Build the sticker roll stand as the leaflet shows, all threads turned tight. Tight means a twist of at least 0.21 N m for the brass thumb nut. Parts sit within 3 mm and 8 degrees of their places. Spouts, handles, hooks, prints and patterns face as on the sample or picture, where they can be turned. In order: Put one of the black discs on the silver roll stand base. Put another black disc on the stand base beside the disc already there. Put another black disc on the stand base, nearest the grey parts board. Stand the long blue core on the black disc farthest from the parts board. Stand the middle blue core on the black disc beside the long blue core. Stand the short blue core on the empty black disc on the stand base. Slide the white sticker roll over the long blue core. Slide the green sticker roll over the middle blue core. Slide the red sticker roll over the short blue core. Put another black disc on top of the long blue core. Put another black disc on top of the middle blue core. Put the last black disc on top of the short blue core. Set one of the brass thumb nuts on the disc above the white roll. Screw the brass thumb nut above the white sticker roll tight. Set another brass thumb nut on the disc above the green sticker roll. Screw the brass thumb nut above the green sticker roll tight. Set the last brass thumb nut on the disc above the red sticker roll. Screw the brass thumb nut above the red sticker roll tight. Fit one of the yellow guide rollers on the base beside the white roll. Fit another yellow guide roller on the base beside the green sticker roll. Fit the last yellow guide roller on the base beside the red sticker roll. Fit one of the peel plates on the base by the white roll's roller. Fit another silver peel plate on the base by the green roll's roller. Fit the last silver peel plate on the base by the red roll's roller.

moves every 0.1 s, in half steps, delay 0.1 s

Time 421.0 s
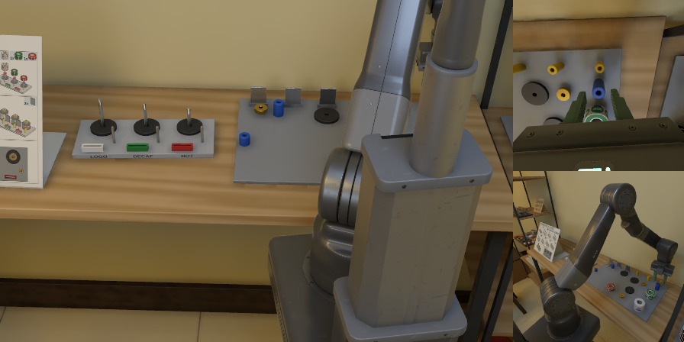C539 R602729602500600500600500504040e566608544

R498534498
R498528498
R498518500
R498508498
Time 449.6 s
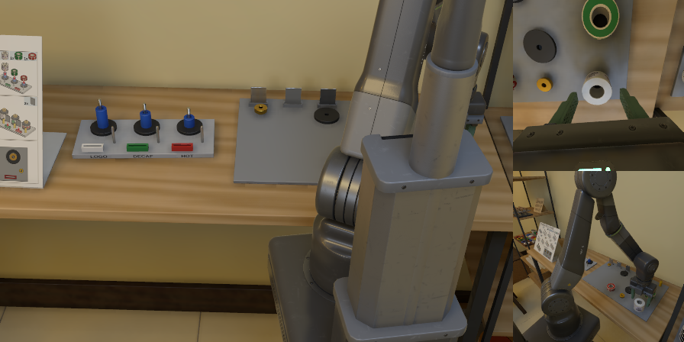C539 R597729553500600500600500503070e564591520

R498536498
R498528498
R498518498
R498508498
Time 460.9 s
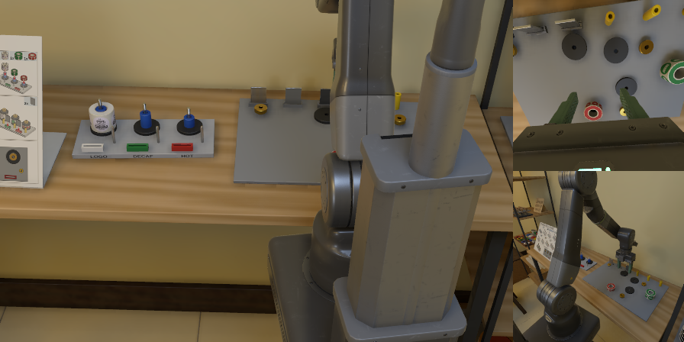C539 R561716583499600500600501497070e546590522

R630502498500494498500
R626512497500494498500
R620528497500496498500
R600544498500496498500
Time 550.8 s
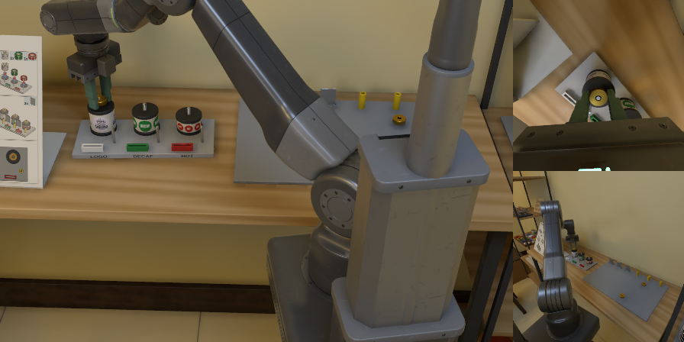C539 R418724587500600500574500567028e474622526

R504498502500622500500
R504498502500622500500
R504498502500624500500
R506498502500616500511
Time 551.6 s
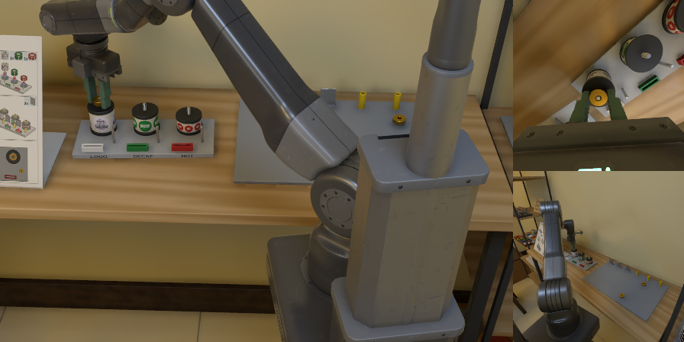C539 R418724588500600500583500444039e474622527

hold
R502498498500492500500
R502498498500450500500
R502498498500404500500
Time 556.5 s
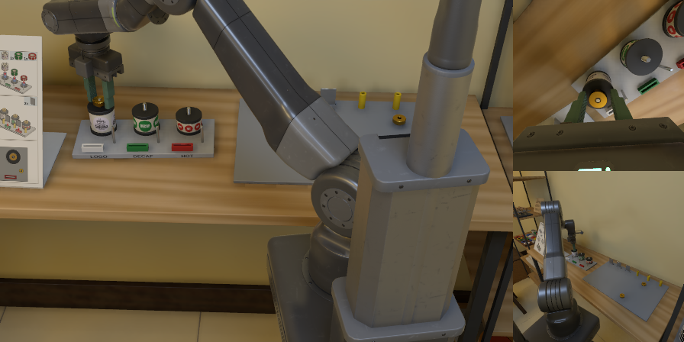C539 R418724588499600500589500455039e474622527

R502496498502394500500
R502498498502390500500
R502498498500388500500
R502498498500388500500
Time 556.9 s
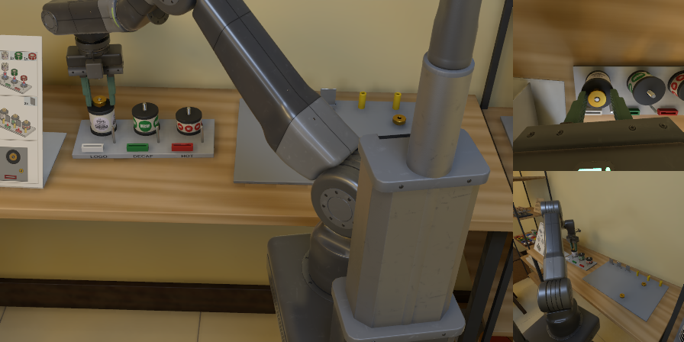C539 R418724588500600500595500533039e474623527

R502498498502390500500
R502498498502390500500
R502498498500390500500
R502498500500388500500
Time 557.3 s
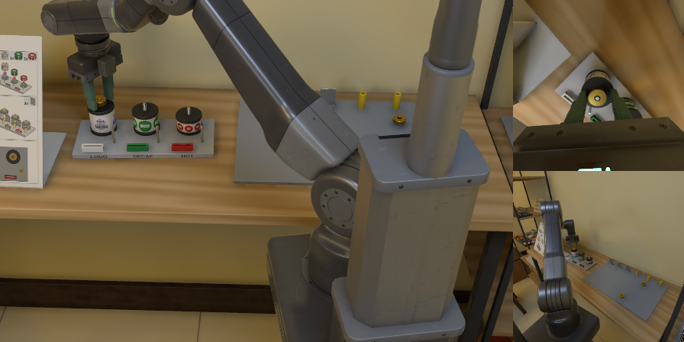C539 R418724588500600500542500591039e474623526

R502498500500388500500
R502498498500396500461
R502498498500434502500
hold
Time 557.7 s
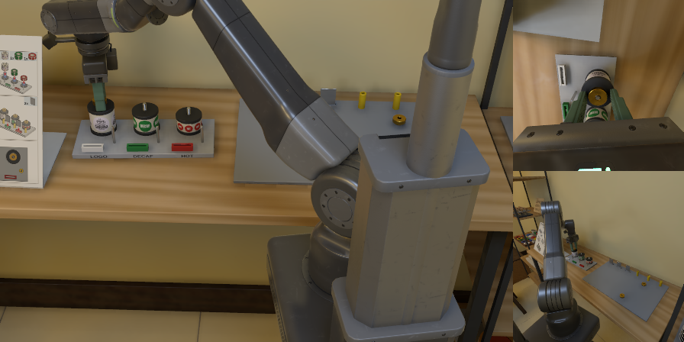C539 R418724588500600499474501597039e474623527

hold
R502496500502500500500
hold
R502496498502508500500
R502498498500548500500
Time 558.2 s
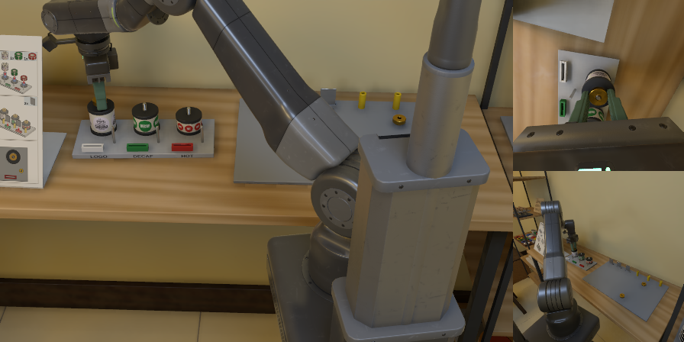C539 R418724588500600499473500596029e474623527

R502498500500588500500
R502498500500610500500
R502498500500614500500
R502498502500614500500
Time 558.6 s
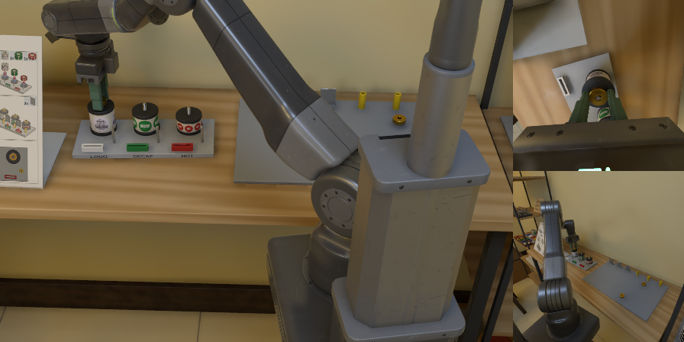C539 R418724587499600500535500594029e474622526

R502498502500612500500
R502498502500602500500
R502498504500590500500
R504498502498584500500
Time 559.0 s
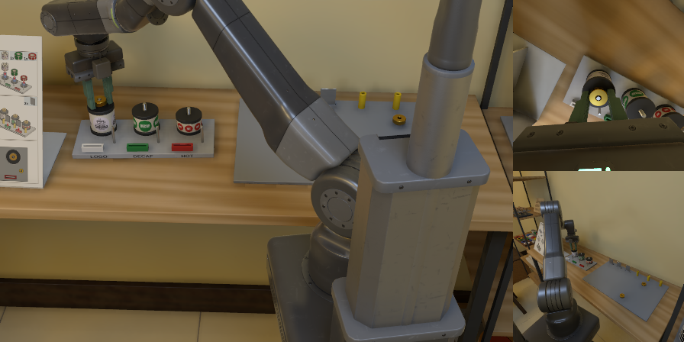C539 R418724587500600500590500543029e474623526

R506498500498584500500
R506498500500584500500
R506498498500584500500
R506498498500584500500
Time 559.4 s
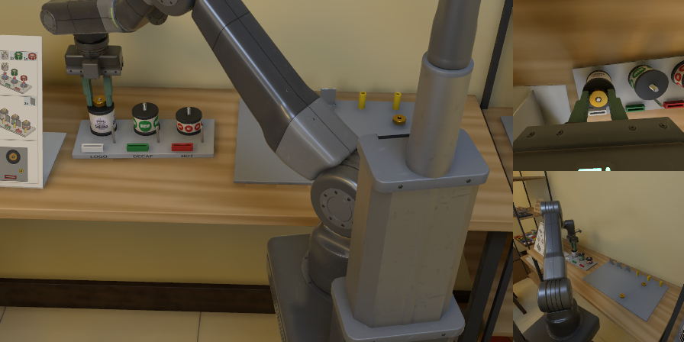C539 R418724588499600500599501486030e474623527

R506498498500578500500
R504498498500552500500
R504498498
hold
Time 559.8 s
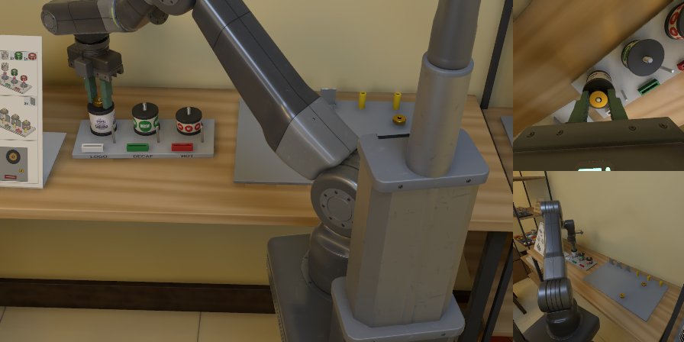C539 R418724588499600500583501445029e474622526

hold
R504498498500502500517
hold
hold
hold
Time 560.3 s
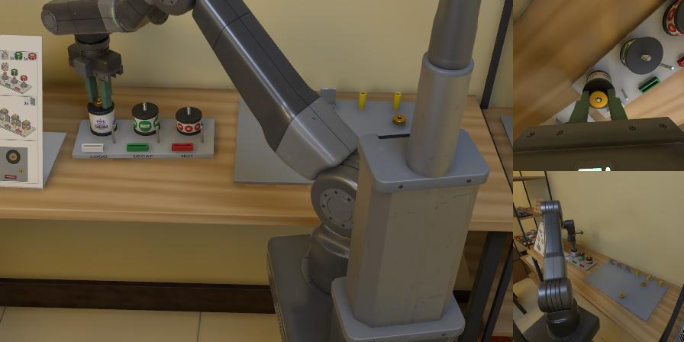C539 R418724588499600500583501444046e474622526

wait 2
R502494498
R502488498
R510478497500498500500
R524466493500496500500
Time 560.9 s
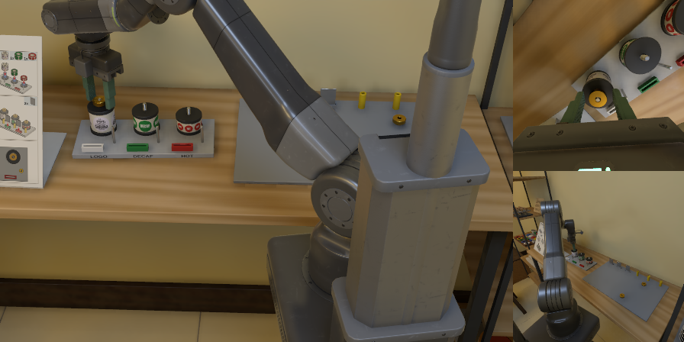C539 R418722588499600500583501444046e475621526

R551462487500492500500
R585470479500486500500
R612482475500480500500
R626490473500476500500
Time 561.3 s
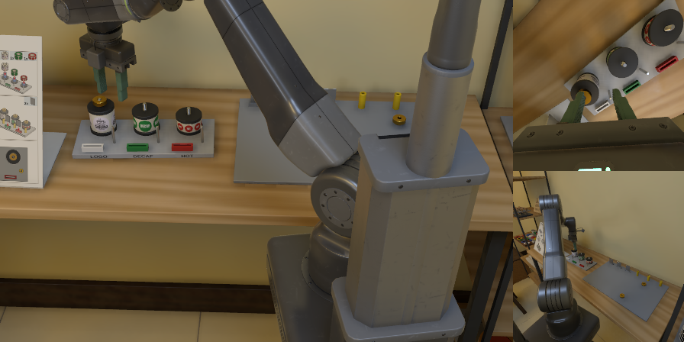C539 R431716585499600500587501450046e485609522

R630496472500472498500
R630498470500470498500
R628500470500468500500
R628498472500468500500
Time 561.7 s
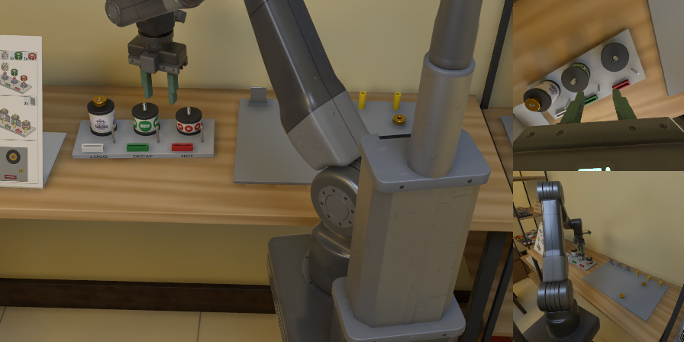C539 R458716579499600500595501470046e500598518

R630498472500466498500
R630498472500464498500
R630498470500464498500
R630498472500464498500
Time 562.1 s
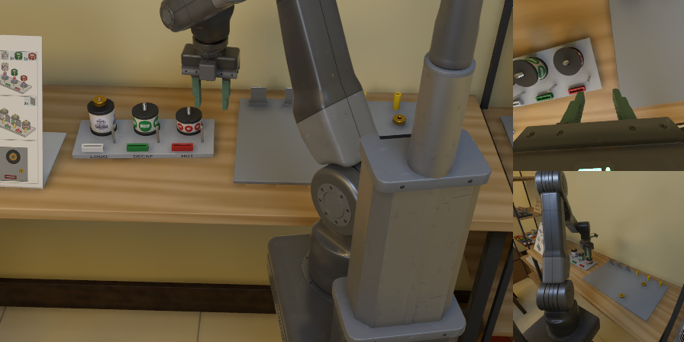C539 R486716573499600500600501495046e515590513

R630500472500464498500
R628500472500464498500
R628498472500464498500
R628498472500466500500
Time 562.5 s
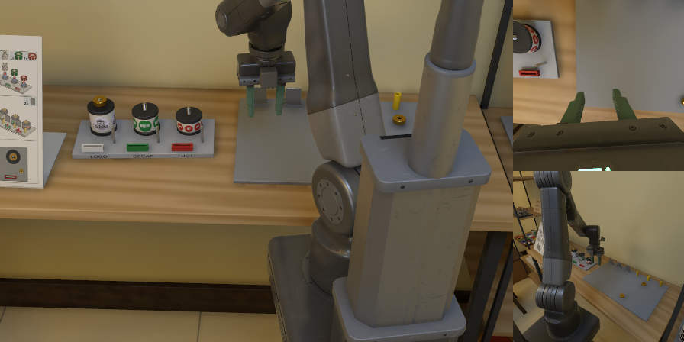C539 R513716567500600500598500521046e527586508

R630500472500468498500
R630500472500470498500
R628502474500472498500
R628508474500474498500
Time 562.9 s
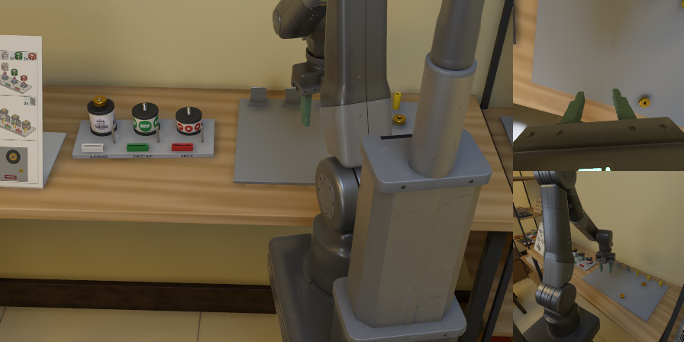C539 R540716561499600500590501544046e538584505

R622524475500476498500
R612548477500482498500
R587564483500488498500
R555572491500494498500
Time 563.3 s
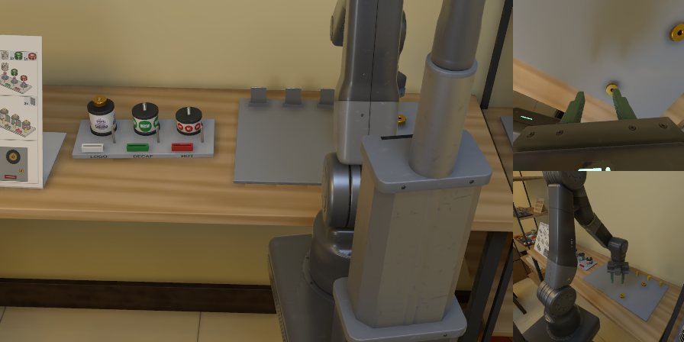C539 R565723556499600500582501557046e547586513

R524562495
R508538500
R502516500500500498500
hold
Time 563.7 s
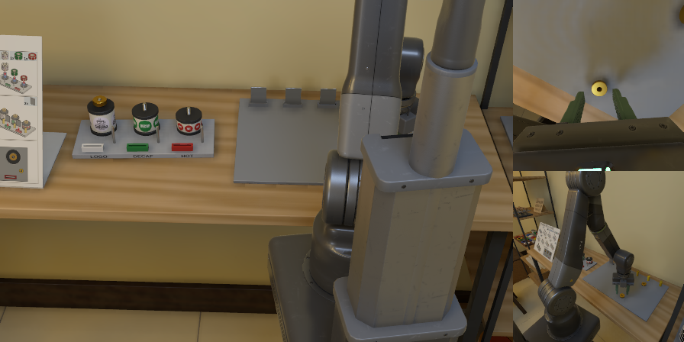C539 R570734555500600500581500558046e549591523

hold
hold
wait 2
R496500498
hold
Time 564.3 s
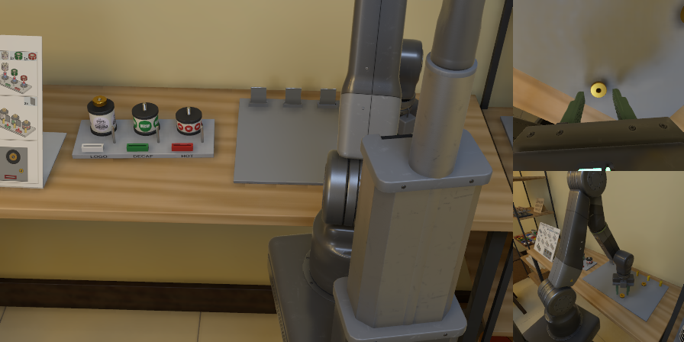C539 R570734555500600500581500558046e549591523

R498500500
hold
hold
R500508500
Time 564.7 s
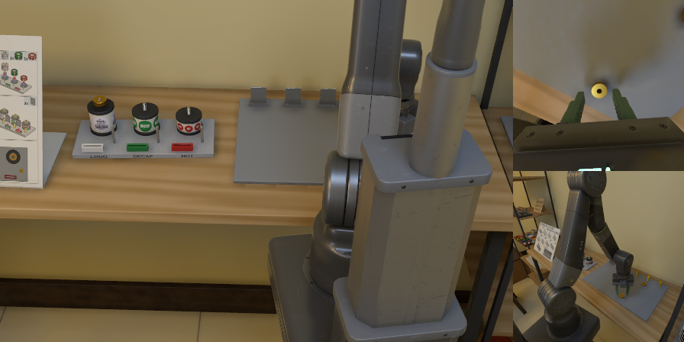C539 R569734555500600500581500558046e549591523

R502518500
R502524500
R500522500
R500518500
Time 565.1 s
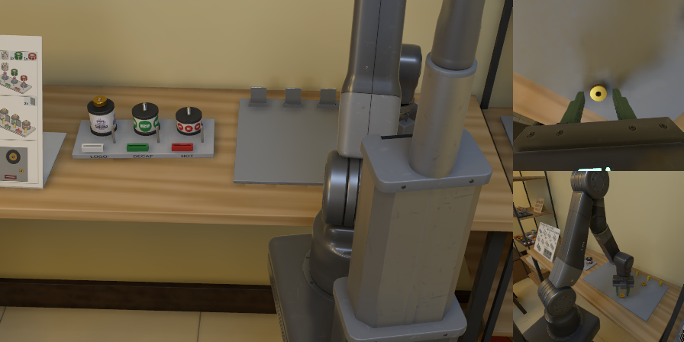C539 R570738555500600500581500558046e550594528

R500512498
R500506498
hold
hold
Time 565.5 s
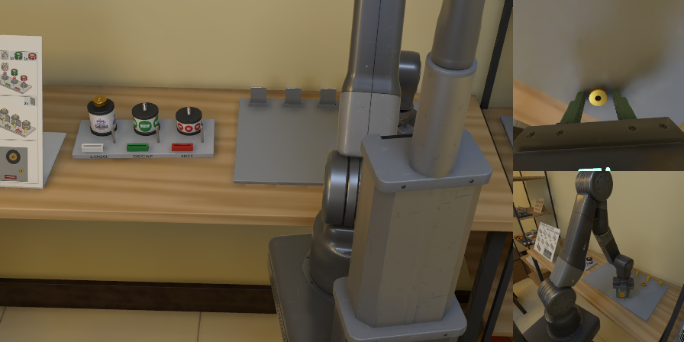C539 R570740555500600500581500558046e550595530

R498498498500500500460
R498498498500500500460
R500500498500500500460
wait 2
R498498500500500500471
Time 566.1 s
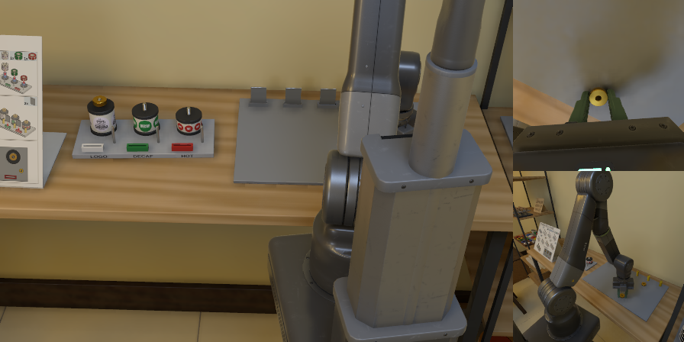C539 R570741555500600500581500558029e550595530

hold
R500492498
R500482498
R494456500502494500500
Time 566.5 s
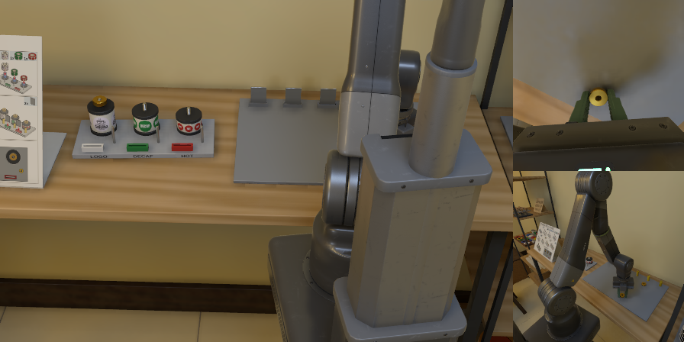C539 R570739555500600500581500558029e550594529

R484432503500488500500
R459418510500482500500
R431420516500476500500
R400442524500468500500
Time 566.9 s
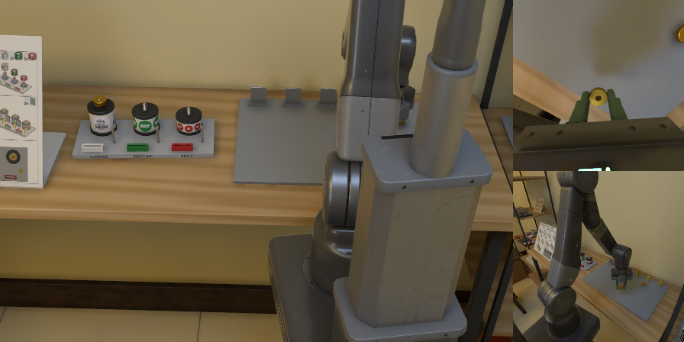C539 R562723557500600500573500568029e544586512

R382468529500464500500
R374488533500460502500
R372498532500458502500
R372502532500456502500
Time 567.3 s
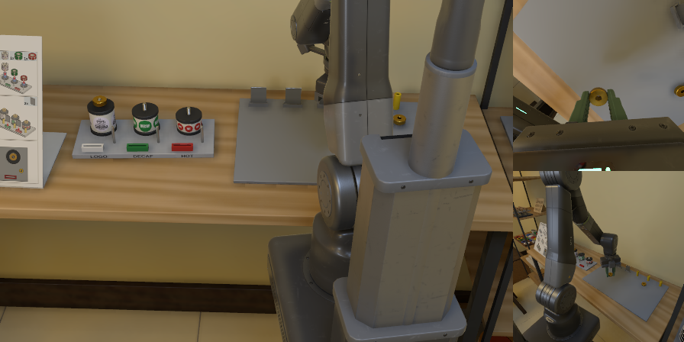C539 R536719564501600500551500586029e534585510

R372502533500454502500
R372500533500454502500
R372502533500454502500
R372502533500454502500
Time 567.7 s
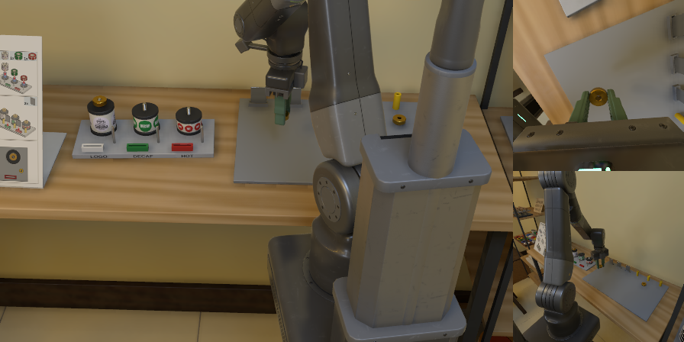C539 R509719571501600500520500598029e522589514

R372502534500454502500
R372502532500454502500
R372502532500456502500
R374500533502458502500
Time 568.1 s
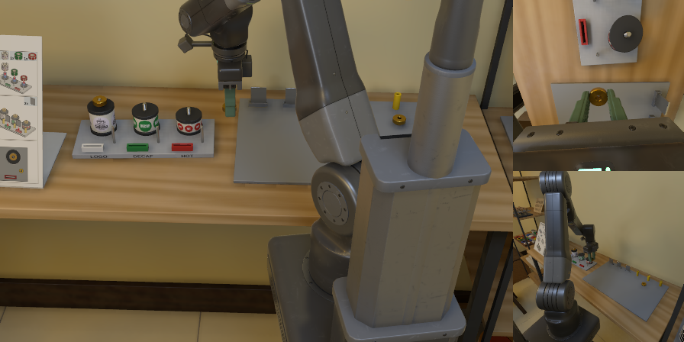C539 R481719578500600500486500599028e508595519

R374500533502462500500
R376500533500466500500
R378500531500470502500
R396500526500476502500
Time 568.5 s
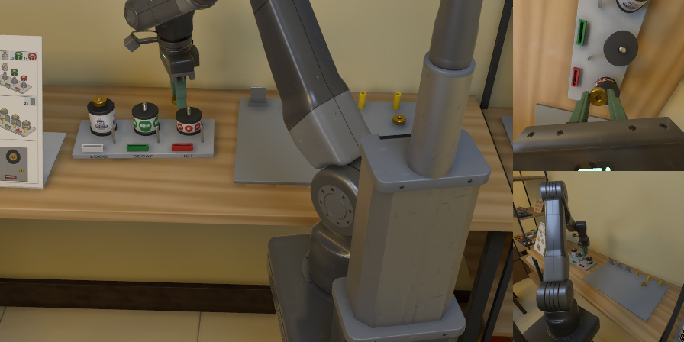C539 R454720585501600500461500592028e494604523

R419500521500484502500
R449498513
R476498507
R492496502
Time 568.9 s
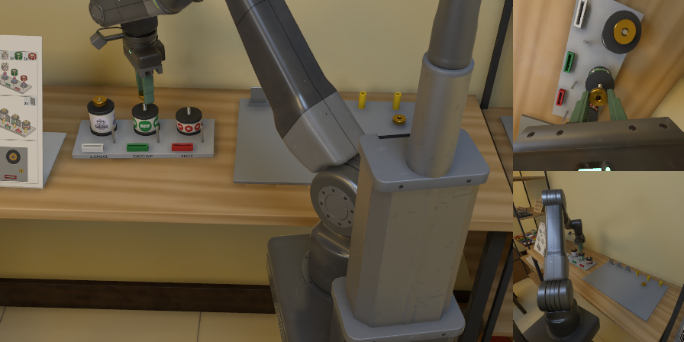C539 R442720588500600500455500589028e487610526

hold
hold
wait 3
R506498498
hold
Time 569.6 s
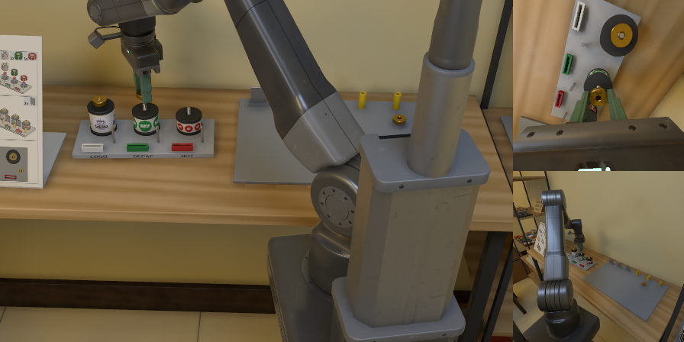C539 R442720588500600500455500589028e487610526

hold
hold
R502508498502498500500
R502516498
R500520498
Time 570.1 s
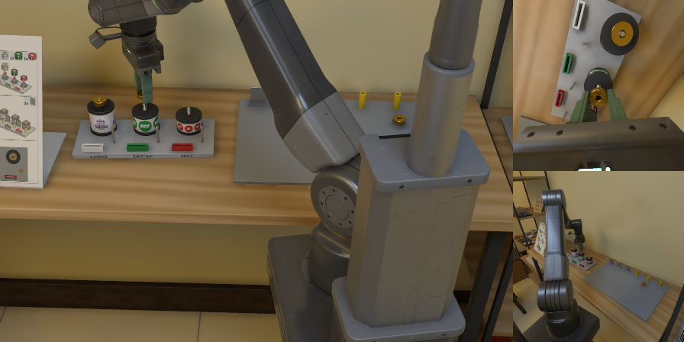C539 R442721588500600500454500589028e487611526

R502518498
R502516498
R502514498
R502508498
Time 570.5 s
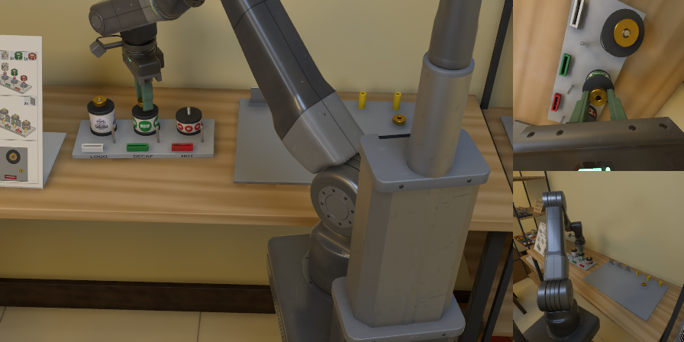C539 R442725588500600501454499589028e486612527

hold
hold
R504500498500550500500
R504500498500600500500
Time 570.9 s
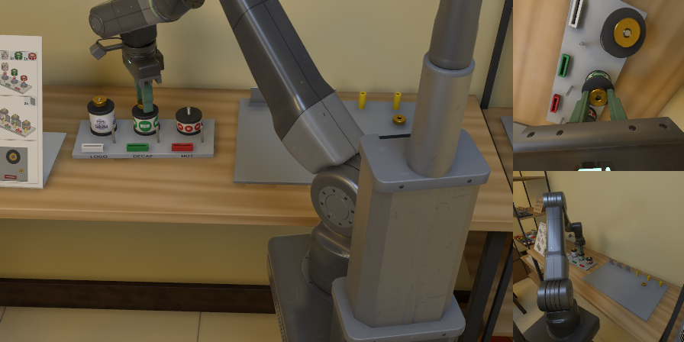C539 R442726588500600501466499594028e486612527

R504500498500620500500
R504500498500622500500
R504502500500622502500
R504502500500622502500
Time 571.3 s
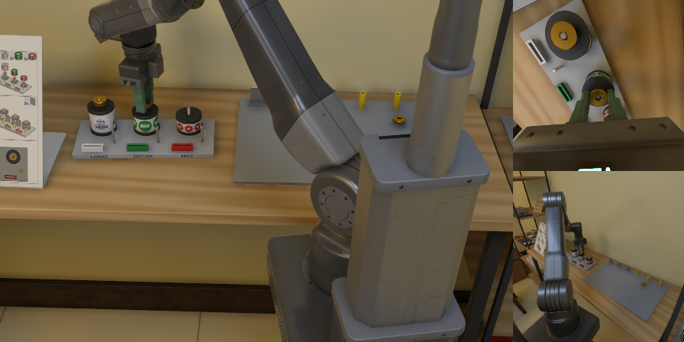C539 R442726588500600501551499586028e485612527

R504502500500622500500
R504500500500622500500
R504500500500622500500
R504500502500624502500
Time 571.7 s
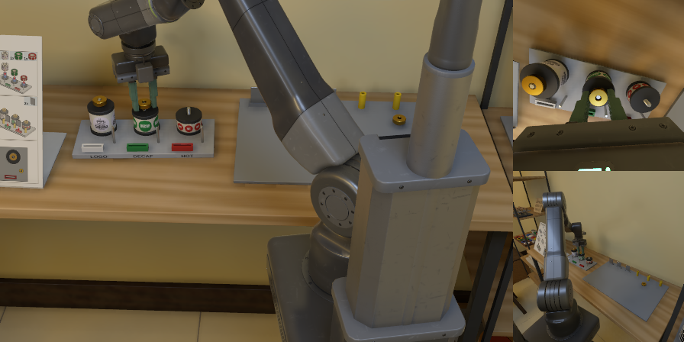C539 R441726588500600501599500515028e485612527

R506500502500624502500
R506500502500622502500
R506500502500622500500
R508500502500624500500
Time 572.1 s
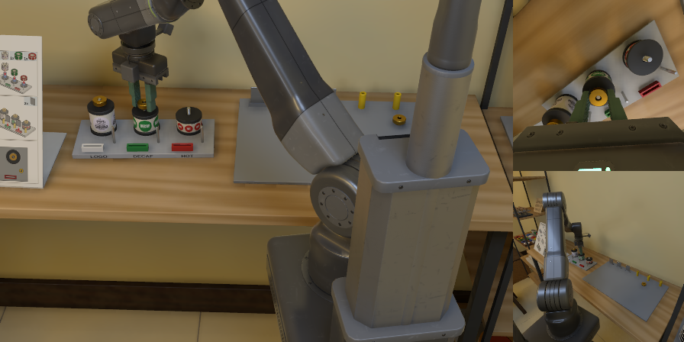C539 R441726588500600500574500433028e485613527

R508500500500624500500
R508500500500622500500
R508500500500622500500
R508502500500614500511
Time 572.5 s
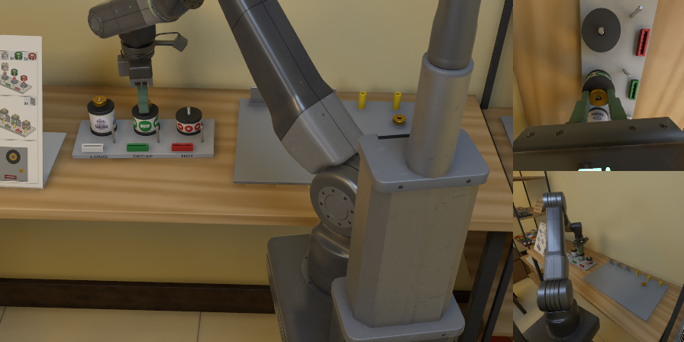C539 R441726588499600500494500400028e485612527

R510502499500574498500
R510502499500530498500
hold
R500496498500492500500
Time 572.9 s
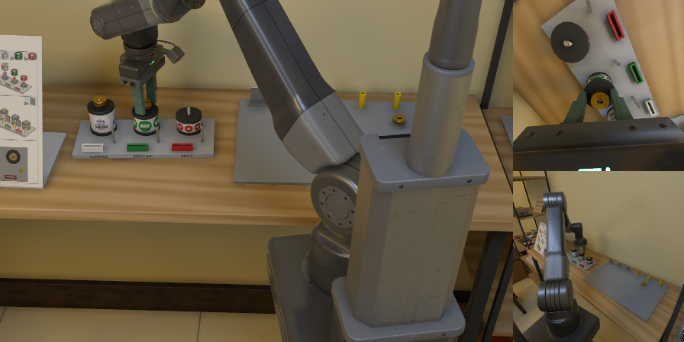C539 R442726589500600500461500408039e486613527

R500496498500450500500
R500498498502404500500
R502498498502382500500
R502498498500378500500
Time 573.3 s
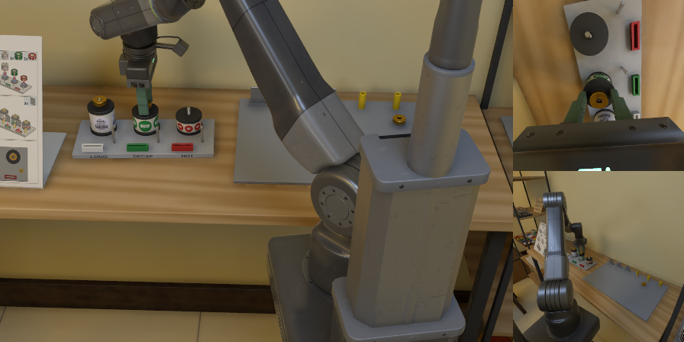C539 R442726588500600501518501402039e486612527

R502498500500378500500
R502498500500378498500
R502496498500378498500
R502498498500376500500
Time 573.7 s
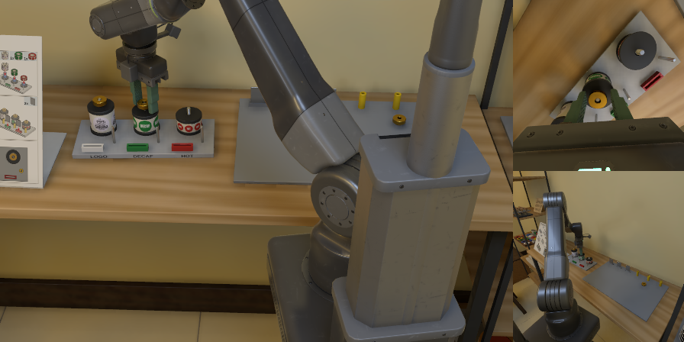C539 R442726588500600501588500453039e485613527

R502498498500376500500
R502498498500378500500
R502496498500378500500
R502496500500378500500
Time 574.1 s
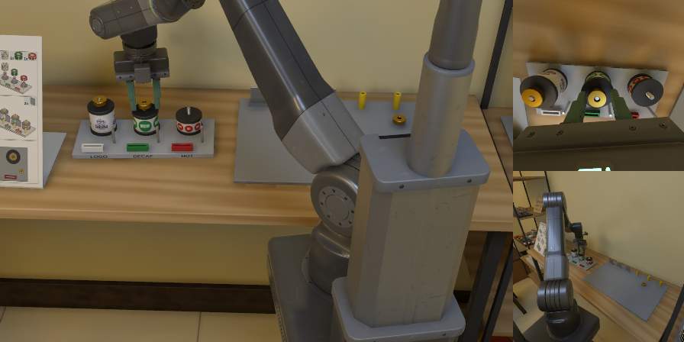C539 R442726588500600500592500540039e486612527

R502498498500378500500
R502498498502378500500
R502498498502378500500
R502498498500378498500
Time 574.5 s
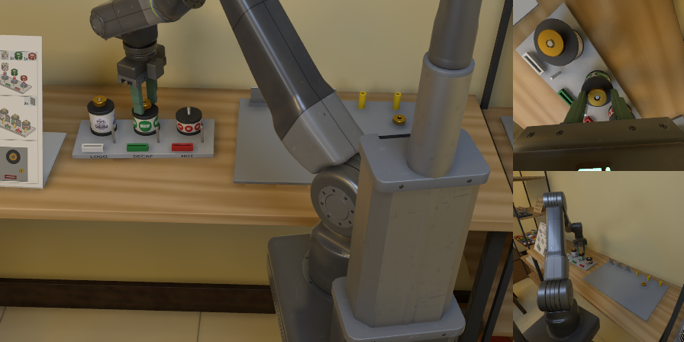C539 R442726588500600501526499596039e486612527

R502498498500378498500
R502498498500378500500
R502498498500378500500
R502498500502378500500
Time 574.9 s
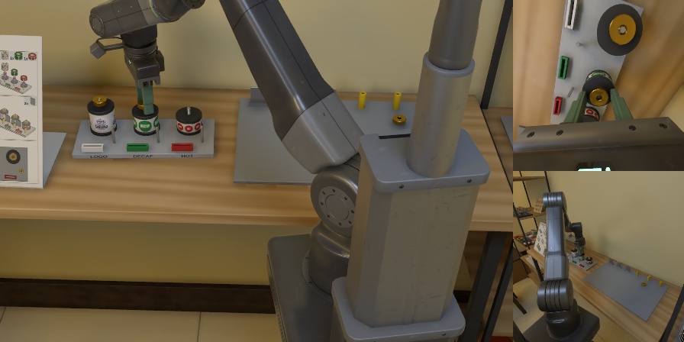C539 R442726588500600500441500581039e486612527

R500498500502376500500
R502496498500384500461
R502498498500428500500
R502498498500474500500
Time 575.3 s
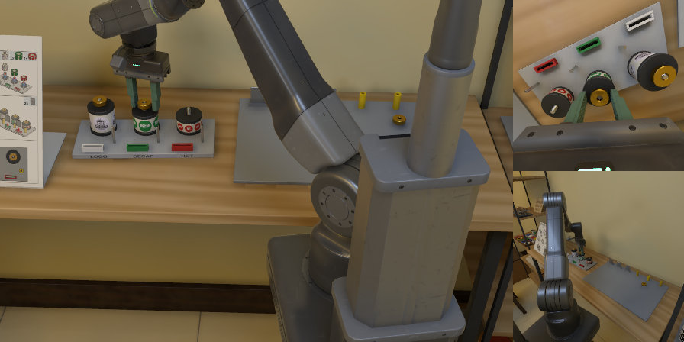C539 R442726589500600500402500519034e486612527

hold
R506498496500500500500
hold
R506498496500510500500
R506498496500550500500
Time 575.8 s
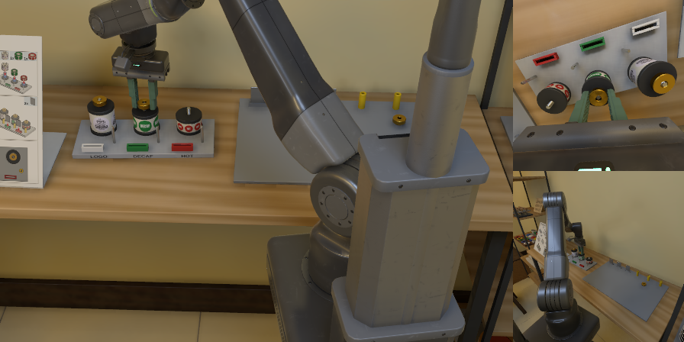C539 R441726589500600501401499517029e486612527

R506498496500596500500
R506498496498620500500
R504498496498624500500
R504498498500624500500
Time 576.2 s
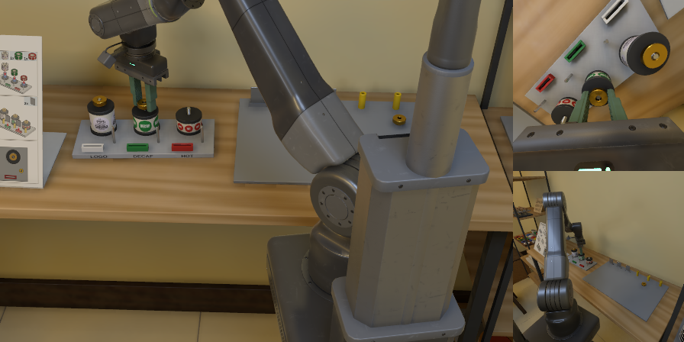C539 R442726589500600501433499575029e486612527

R504498498500626500500
R504498498500626502500
R504498498500624502500
R504498500500624500500
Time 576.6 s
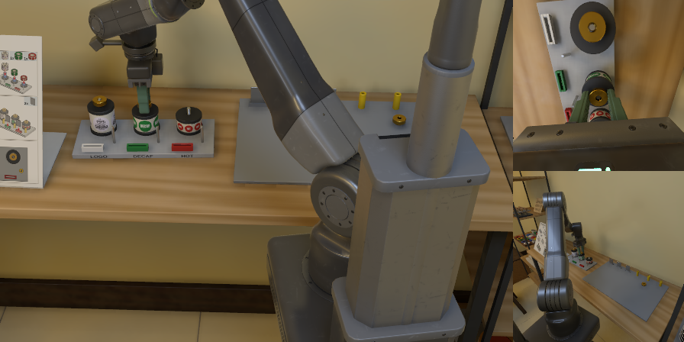C539 R442726588500600501517499598029e486612527

R504498500500624500500
R504498500500624502500
R504498500500624502500
R504498500500624502500
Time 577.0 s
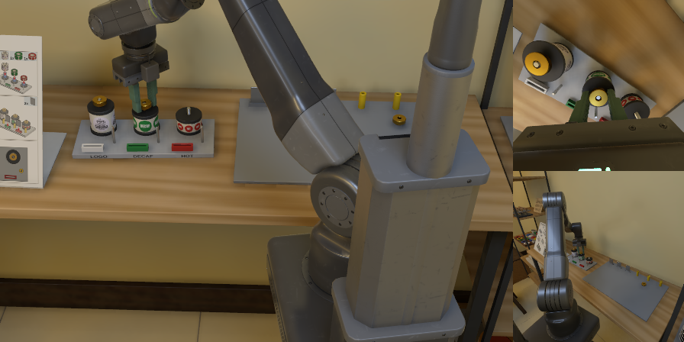C539 R442726588500600501588500548029e485612527

R506498500500624502500
R506498500500624502500
R506498500500624502500
R506498500500624502500
